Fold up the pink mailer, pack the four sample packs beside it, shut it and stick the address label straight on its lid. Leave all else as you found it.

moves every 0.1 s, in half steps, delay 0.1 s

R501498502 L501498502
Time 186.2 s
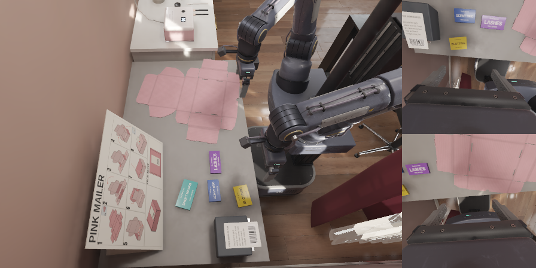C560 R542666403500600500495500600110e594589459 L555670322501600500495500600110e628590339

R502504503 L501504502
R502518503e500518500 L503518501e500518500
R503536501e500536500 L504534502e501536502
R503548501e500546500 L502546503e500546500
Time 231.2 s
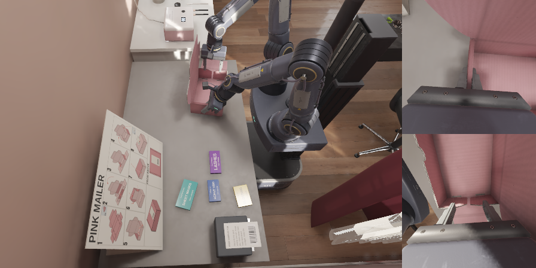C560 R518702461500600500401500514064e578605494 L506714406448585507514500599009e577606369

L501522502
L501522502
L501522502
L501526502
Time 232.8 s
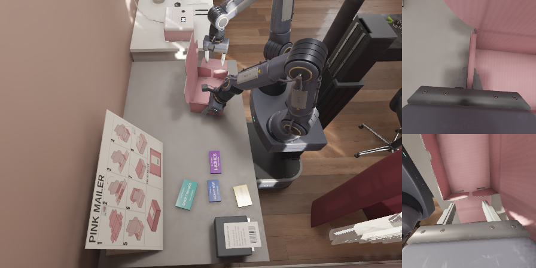C560 R522691467500600500406500533043e587605501 L507717405451587508513499599009e575607369

R511508536500578500460 L492498440507500500500
R509512538500580500471 L493498437507500500500
R507512539500580500500 L492498440506500498500
R507514539500582500500 L493496444506500498500
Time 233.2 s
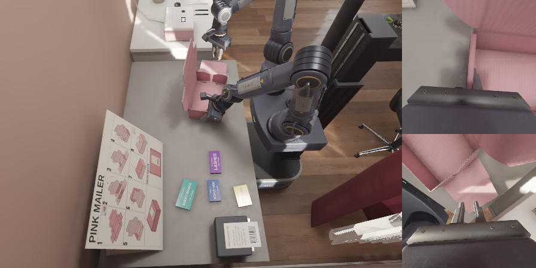C560 R523693474500600500433500574006e591605503 L505717394451587511513494599009e578607359

R508516536500582500500 L495496465
R506524533500580500500 L500498486
R498548536500578500500
R491572536500574500500
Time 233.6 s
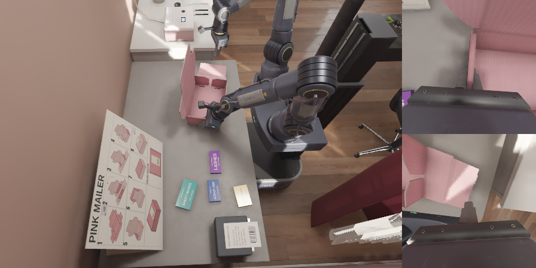C560 R524698481500600500485500599000e591605503 L504717388452587513513492599009e579608355

R493576525500550500500
R498564508e459500473
R502556499e462500473
R501552494
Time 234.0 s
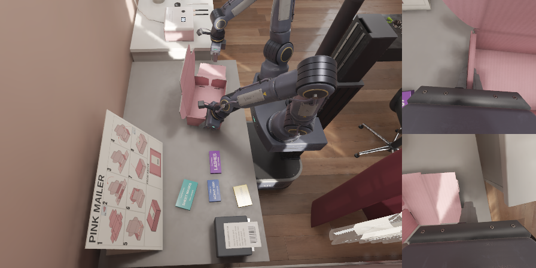C560 R522712485500600500515500599000e582605498 L504717388452587513513492599009e579608355

R501534497500500500500
hold
hold
hold
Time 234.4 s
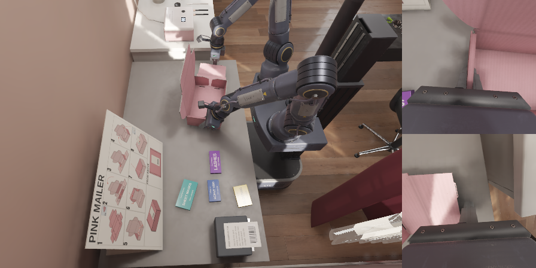C560 R522718485500600500515500599000e578606496 L504717388452587513513492599009e579608355

hold
R494498492
R490498485
R491498487
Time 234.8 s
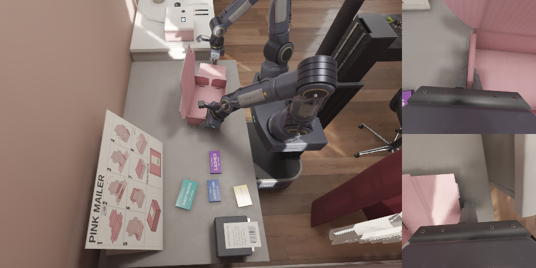C560 R521718483500600500514500599000e577606496 L504717388452587513513492599009e579608355

R497494495
R500476493500498500500 L503502501498500501500
R500454486 L501504502494500502500
R500444478 L502504503491502501500
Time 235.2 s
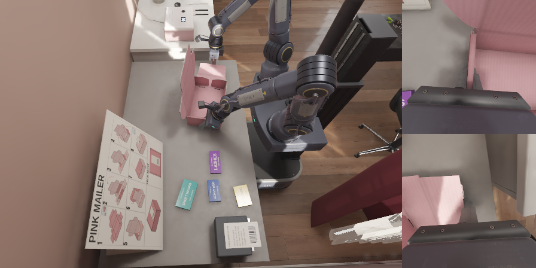C560 R520713481500600500514500599000e580605496 L504717388451587511513495599009e579607357

R498446472 L502502503492502503500
R497450468 L502502503
R495450465
R494454460 L501502502501502502500
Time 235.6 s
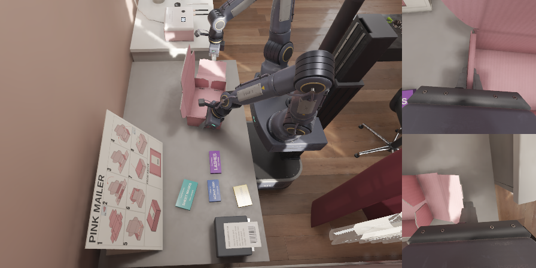C560 R520703476500600500514499599000e584605497 L504717388452587507513499599009e578607359

R495454455
R496460452 L501500502
R493464449
R492472447
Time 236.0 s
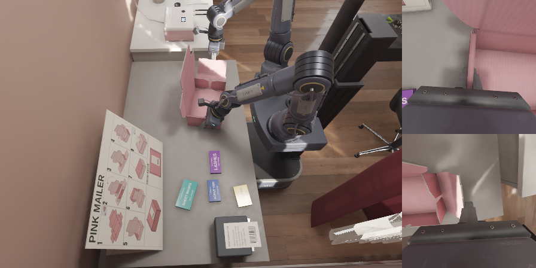C560 R518694466500600500513500599000e584604496 L504718388452588506512500599009e578607359

R494474443
R496476442
R497480446498500501540
R499488467498498501540
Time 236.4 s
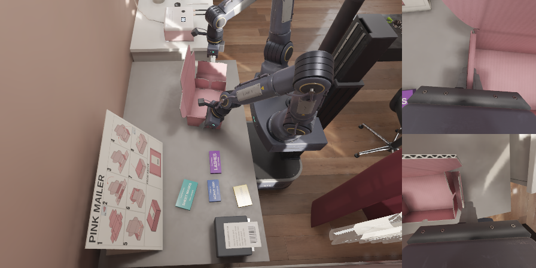C560 R517689455500600500513500599000e581604492 L504718388452588507513499599009e578607359

R501494487500500500540
R502500499500500500540
R502500499500500500540
R502500499500500500540
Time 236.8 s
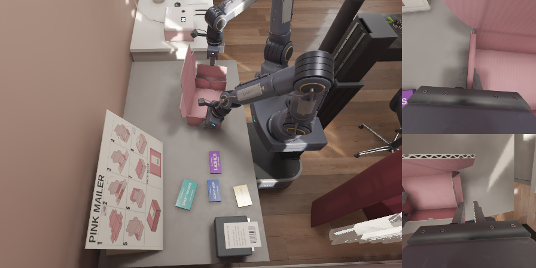C560 R517689453500600500513500599034e581604491 L504718388452588507514500599009e578607359

R502500499500500500538
hold
hold
hold
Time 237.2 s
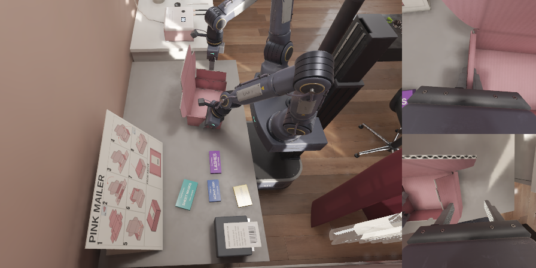C560 R517689453500600500513500599072e581604491 L504718388452588507514499599009e578607359

R502500499498500501500
R500506483489500505500
R499512467478500510500
R497522461470500516500
R494530463465500517500
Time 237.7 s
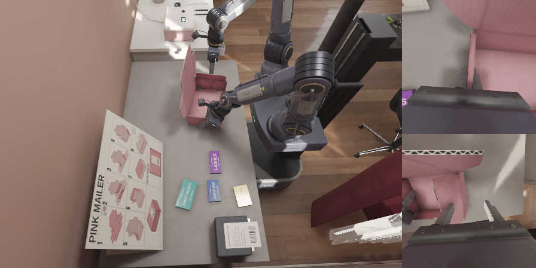C560 R516693447492598484513517598072e582604493 L504717388452587508514499599009e578607359

R490536468464500515500
R488536472465500517500
R490534478478500518500
R490530482490502517467
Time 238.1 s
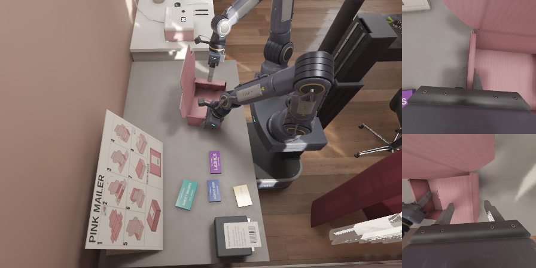C560 R514699442482592465510537593072e583605496 L504718388452588507513499599009e578607359

R492518489496502512500
R498506497
hold
hold
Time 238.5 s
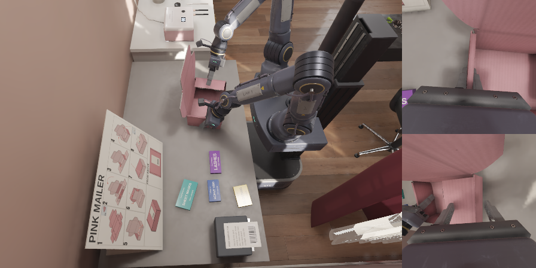C560 R513702440477590464508539592063e582605496 L504718388452588507513500599009e578607359

R501500502502500499500
hold
hold
R500502500504500502500
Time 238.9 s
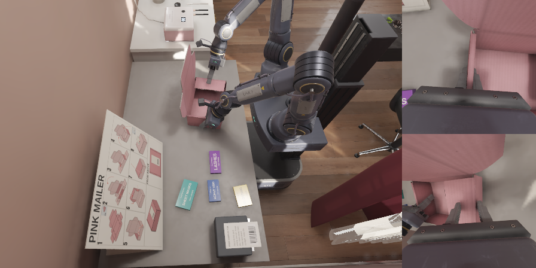C560 R513702441478591464508539592040e582605496 L504718388452588507513499599009e578607359

R496512498525504507500
R492522498547510516500
R489528498556512522500
R490530500550510523500
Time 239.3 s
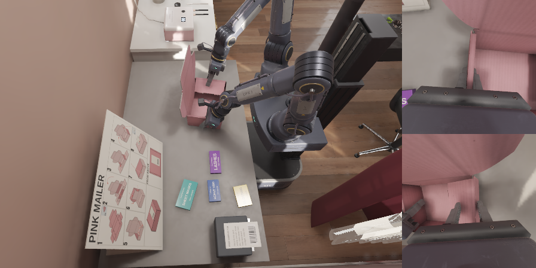C560 R511705440468594490511514598039e581603484 L504718388453588507513499599009e577607359

R493534500535506522500e507498398
R499534503516504520486e513502420
R503528508504502517500
R505520514502500513476
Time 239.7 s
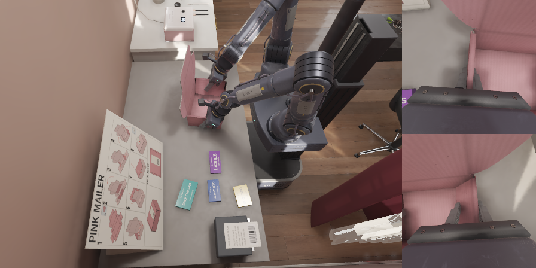C560 R510711441454589506513500599039e583603468 L505718389453588507514499599009e577607359

R504512517501500512500
R503510515501500509470
R504508512
R505510514503500501490
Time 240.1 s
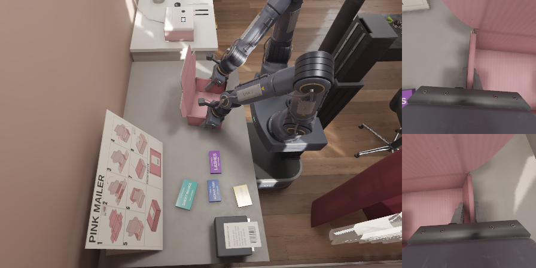C560 R511713443448585505513502599022e586603465 L505718389453588507514499599009e577607359

R505510514503500498490
R505510511506500498490
R504510509506500498491
R504510509506500498491
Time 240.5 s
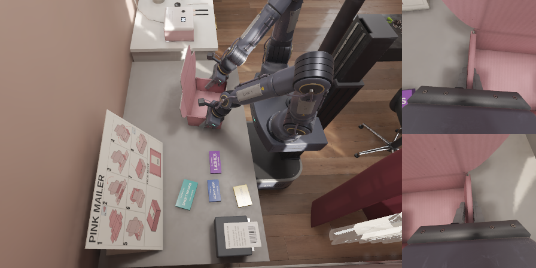C560 R511713444448585505513503599014e586603465 L505718389453588507514499599009e577607359

R503510508505500497492
R503510505505500497494
R502510503503500498495
R502510503503500498495
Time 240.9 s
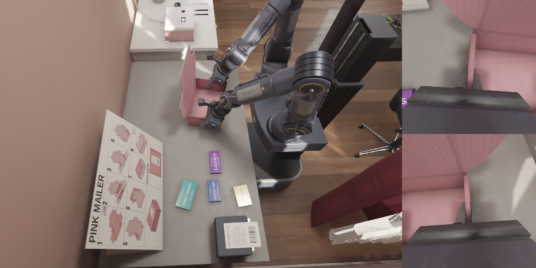C560 R511713444448585506513501599009e586603465 L505718389453588507514499599009e577607359

R502510503502500499495
hold
hold
R503516501499500498507
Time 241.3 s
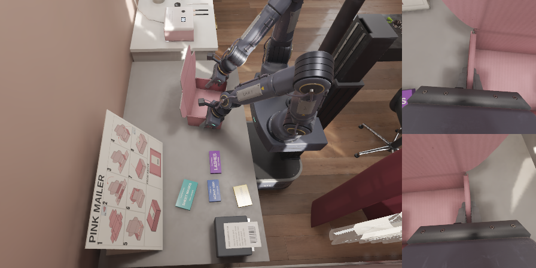C560 R511713444448585507513500599009e586603464 L505718389453588507514499599009e577607359

R503522501
R503528501
R503532501
R501532502
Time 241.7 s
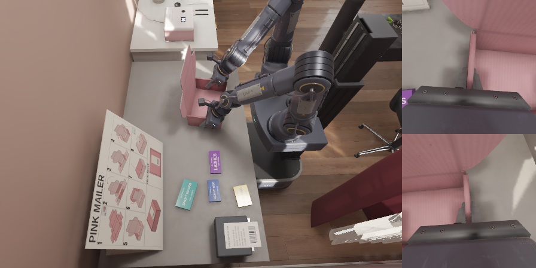C560 R511715444449586507514500599010e585604462 L505718389453588507514499599009e577607359

R498526501
R498522501
R498524501499498503507
R498524501
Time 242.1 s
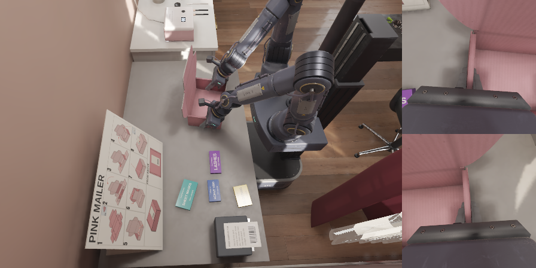C560 R511717444451587506513500599010e583604461 L505718388452588507513499599009e577607359

R497522502501500504500
hold
hold
hold
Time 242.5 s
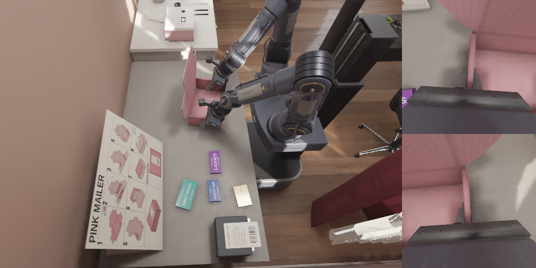C560 R512718444452587506513500599010e582604462 L505718388452588507513499599009e577607359

R500500500500500500500 L500500500500500500500
hold
hold
hold
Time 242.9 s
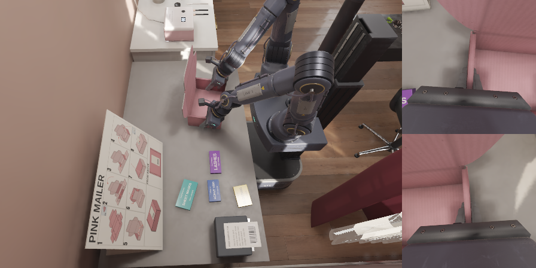C560 R512718444453588506513500599010e582604463 L505718388453588507513500599009e578607359

hold
R503498501500500500500
hold
hold
hold
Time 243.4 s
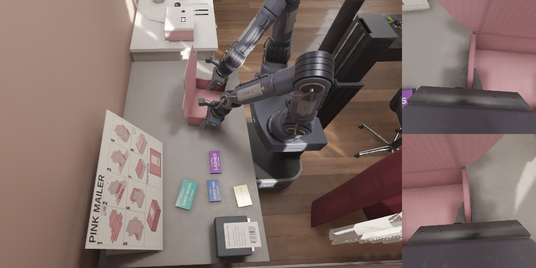C560 R512717444453588506513500599009e582604464 L505718388453588507513500599009e578607359

R501498502500500500500
hold
hold
L503498501
R503500501500500500513 L503498501500500500513
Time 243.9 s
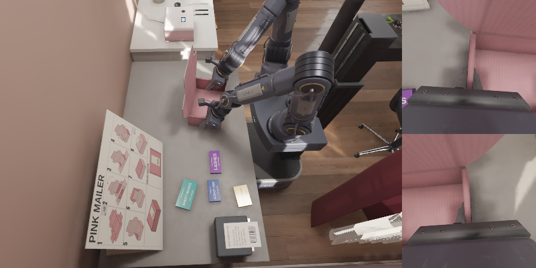C560 R512717444453588506513500599009e582604464 L505718388453588507513499599009e578607359

hold
hold
hold
R500500500
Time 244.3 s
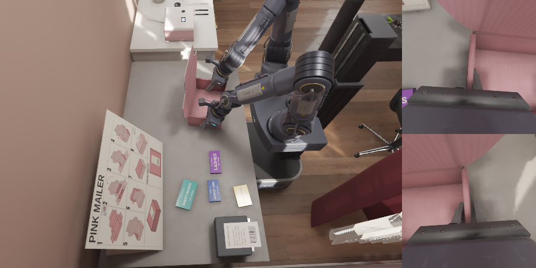C560 R512717444454588507513500599022e582604464 L505717388453588507513500599021e578607359

hold
R500496500 L500496500499500498500
R496482501499500498500 L496472498498498487500
R494468502497500485500 L495446496495498472500
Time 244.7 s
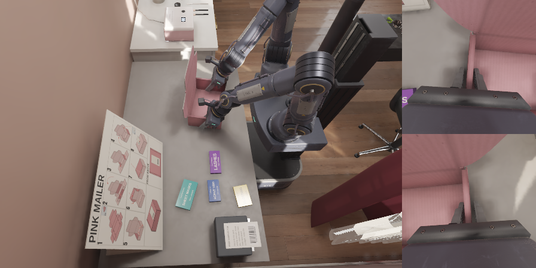C560 R511716444454589506513500599022e582604466 L504716388456590506513500599022e578608357

R497462502496500473500 L499434498494500460540
R498448504496500466500 L508424497494500460540e502500499
R501424502495500462522 L517408486497498468540
R507412507493490466500 L523418470498482470540
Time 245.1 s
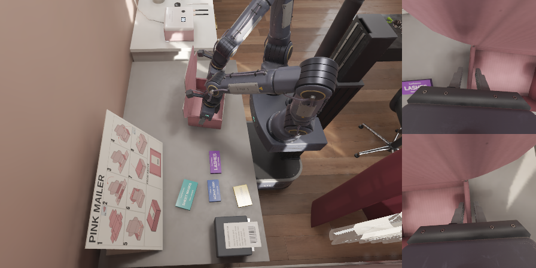C560 R511705445475597504514500599022e578604481 L505700387481598502512500599044e581608354

R513416518494478480500 L525452451499460464540
R517430532492464491500 L512484426500444468529
R521442541489454495500 L492496398500438483500
R525448546489446495500 L478500381499438496500
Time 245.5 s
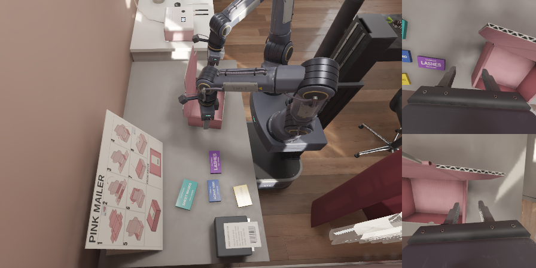C560 R514689450486599493490506599044e584604494 L507693372500600500477500597074e579608353

R525452546489444495500 L472500379500440500500
R520452542489444495500 L470498380498442501500
R512452538489446495500 L470498380498442501500
R501454526488448504500 L470498377498440501500
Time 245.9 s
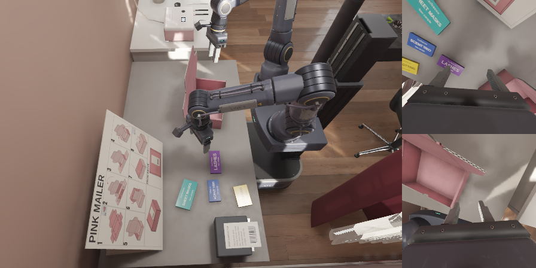C560 R517679459494598481453514587044e591605502 L501693347500600500439500579088e576611350

R486458512481452515500 L470500380500440500500
R477462502476456524500 L470500380498442501500
R468462496475458527500 L471500381498442501500
R464462491475458527500 L474514396498448501500
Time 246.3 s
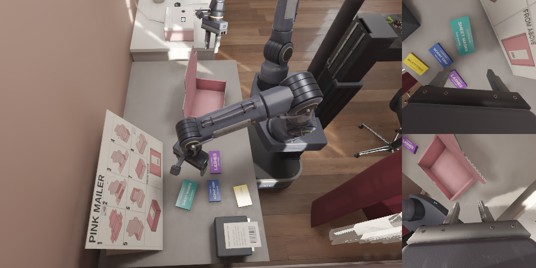C560 R513671460489592463425517564044e594606505 L494693321500600500411500546088e566616347

R460462489475458527500 L478542413500458500500
R462462490473458528500 L487560446500474500500
R463462489473458528500 L497562478
R464462491475458527500 L501544497
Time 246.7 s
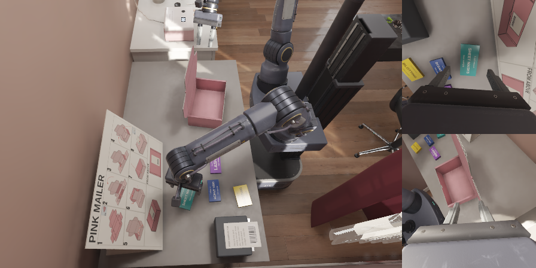C560 R504663458487581442407510535044e589606503 L491704309501600500403501526088e558623342

R464462491475458527500 L501520502498500501500
R471470493480468521500
hold
R500496500497496502500
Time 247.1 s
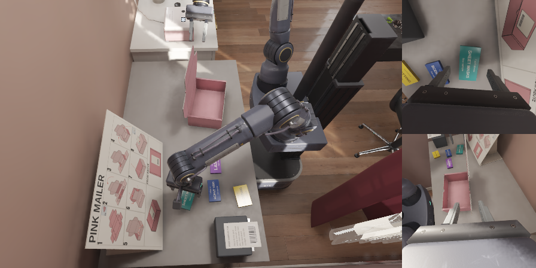C560 R498658456491571430401500513044e582606501 L491707309500600500403500526088e558624342

R504498499498500501500
R503500501
hold
hold
L501502502
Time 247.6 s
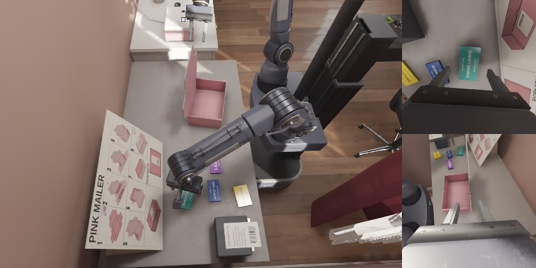C560 R499657456490570430401500513044e582606501 L491707309500600500403500526088e558624342

L501524502
L502548503
L502548503
L503534501
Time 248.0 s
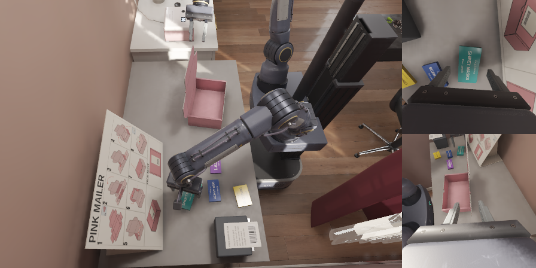C560 R499658456490570430401500513044e582606501 L491713309501600500403501526088e556625342

L502524499
L503524501
hold
L501504502
